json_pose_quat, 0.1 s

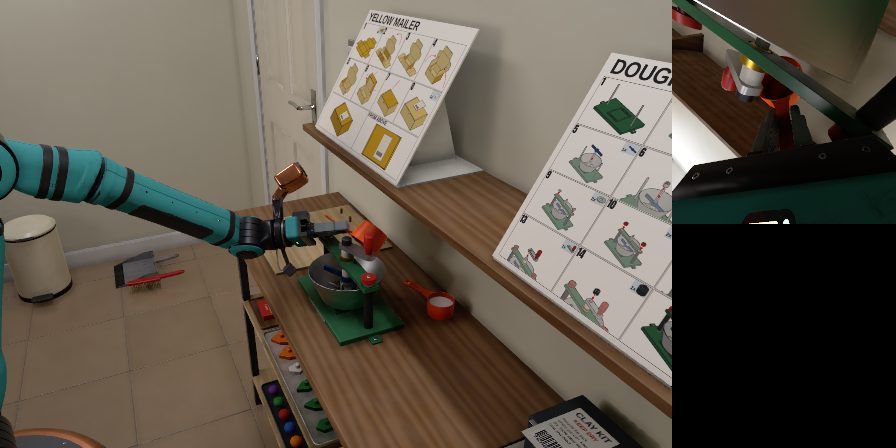R 856 138 169, 93 -33 13, 33 69 -64, 20. Base. Camera 557 -900 722, 23 86 -45, 96 -27 -2
{"arm": {"position": [0.856, 0.138, 0.169], "rotation": [0.651, -0.118, 0.650, -0.375], "gripper": 0.020}, "base": [0.000, 0.000, 0.000]}

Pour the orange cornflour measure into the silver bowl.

{"arm": {"position": [0.853, 0.137, 0.176], "rotation": [0.674, -0.094, 0.630, -0.375], "gripper": 0.000}}
